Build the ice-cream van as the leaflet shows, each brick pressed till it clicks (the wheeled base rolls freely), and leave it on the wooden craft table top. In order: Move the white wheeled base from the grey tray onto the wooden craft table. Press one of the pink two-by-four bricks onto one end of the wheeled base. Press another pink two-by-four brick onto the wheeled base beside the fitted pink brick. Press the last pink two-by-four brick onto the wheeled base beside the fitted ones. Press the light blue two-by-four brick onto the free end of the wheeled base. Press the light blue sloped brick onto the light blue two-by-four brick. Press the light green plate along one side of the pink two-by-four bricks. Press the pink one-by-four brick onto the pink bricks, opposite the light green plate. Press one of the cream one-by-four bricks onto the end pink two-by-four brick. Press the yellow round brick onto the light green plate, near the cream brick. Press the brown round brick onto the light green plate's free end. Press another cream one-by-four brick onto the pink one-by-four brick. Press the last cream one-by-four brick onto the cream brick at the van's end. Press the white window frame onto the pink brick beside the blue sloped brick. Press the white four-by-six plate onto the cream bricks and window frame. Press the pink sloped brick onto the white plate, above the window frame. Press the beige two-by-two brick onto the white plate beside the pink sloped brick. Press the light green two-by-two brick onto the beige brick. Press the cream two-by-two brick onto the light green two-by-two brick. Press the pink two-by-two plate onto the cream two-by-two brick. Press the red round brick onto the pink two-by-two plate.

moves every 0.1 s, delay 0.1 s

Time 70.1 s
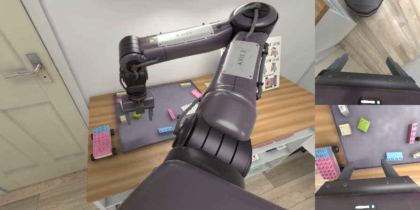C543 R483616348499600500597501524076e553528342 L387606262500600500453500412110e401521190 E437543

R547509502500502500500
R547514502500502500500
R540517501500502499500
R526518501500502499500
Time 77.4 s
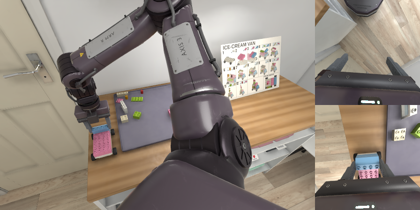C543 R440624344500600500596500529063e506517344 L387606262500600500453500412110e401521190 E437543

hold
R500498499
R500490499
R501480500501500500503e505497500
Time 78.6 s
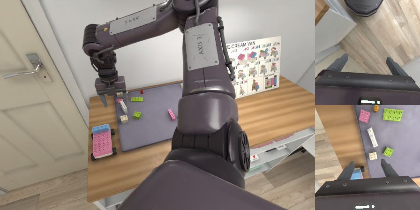C543 R454613372499600499598501518076e521518346 L387606262500600500453500412110e401521190 E437543

R525508545501505499500
R524511544501505500500
R523515541500506500500
R521518537500506500500
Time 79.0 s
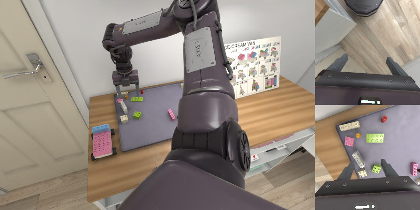C543 R465618392500600499600500509076e522521348 L387606262500600500453500412110e401521190 E437543

R514519525501505500500
R508518513501504500500
R504510504
R501502499501501500500
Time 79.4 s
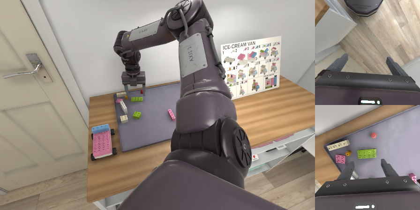C543 R471626402500600499600500502076e520526350 L387606262500600500453500412110e401521190 E437543

hold
hold
R500510499
R499520500
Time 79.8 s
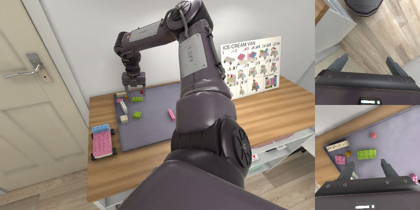C543 R470627402500600500600500502076e520527351 L387606262500600500453500412110e401521190 E437543

R500520500
R501514499
R501508498
R501504498
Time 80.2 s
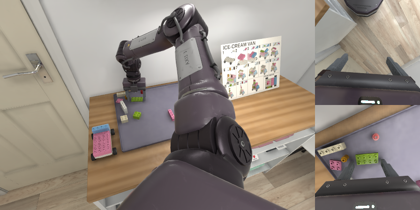C543 R471635402501600500600499502076e518531352 L387606262500600500453500412110e401521190 E437543

hold
R500500499
R500500499500500500460
R500499498500500500460
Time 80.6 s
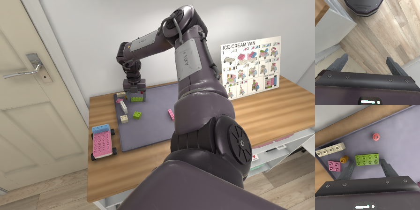C543 R470637402500600500600500502076e517531352 L387606262500600500453500412110e401521190 E437543

R501498498500500500460
hold
R501499499500500501460
R500499499500500501490
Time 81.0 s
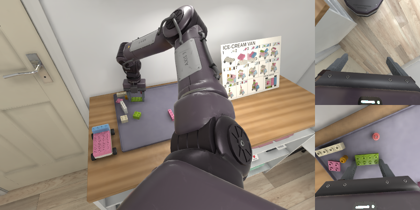C543 R470637402500600500600500502063e517531352 L387606262500600500453500412110e401521190 E437543

R500498498500499500490
R500490497500496500490
R500481496500492500500
R500476492500487500500
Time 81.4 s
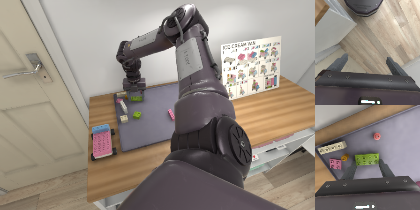C543 R470634402500600499600500506063e518531352 L387606262500600500453500412110e401521190 E437543

R499475486500484500500e504488495
R497477482500482500500e506488495
R497480479500482499500
R496482477500482499500
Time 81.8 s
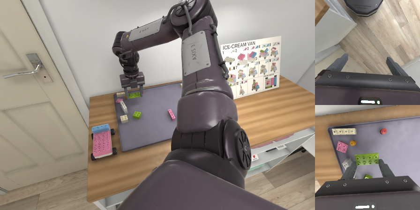C543 R469623395500600500594500534063e522523349 L387606262500600500453500412110e401521190 E437543

R496485475500482500500
R495487474500482500500
R495488474500482500500
R496490473500482500500
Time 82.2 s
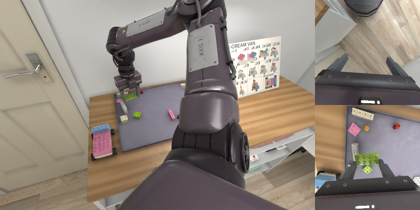C543 R466618385500600500583500556063e525519346 L387606262500600500453500412110e401521190 E437543

R496491472500482500500
R495492472500482500500
R494493472500482500500
R494494472499483500500
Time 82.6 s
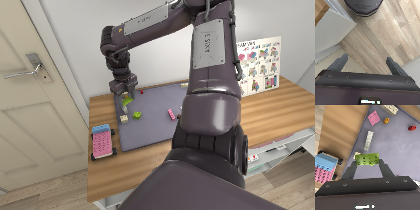C543 R464615374500600500564499577063e527515344 L387606262500600500453500412110e401521190 E437543

R495494472499483500500
R495496472500482500500
R495496472500482501500
R495497472500482500500
